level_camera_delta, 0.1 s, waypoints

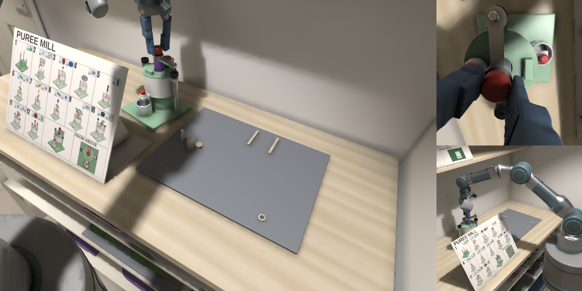R -181 333 783, 0 100 0, -84 0 -55, 28. Base. Camera 546, 4 68 73, 100 -6 0

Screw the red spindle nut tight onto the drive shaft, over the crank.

R500501502501538500490 B500499500
